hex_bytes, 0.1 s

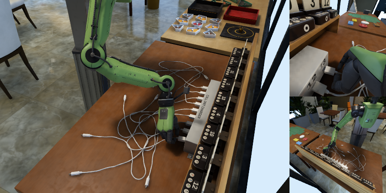R 129 712 573, 40 91 -12, -41 6 -91, 6, tips 17 31 107, 18 61 108, 6 44 74, -10 40 66. Base. Camera 1536, 0 65 76, 100 -1 0

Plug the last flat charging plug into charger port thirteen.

8088048067F68077FCF9980080D7FF800800800800800800800800800800800800
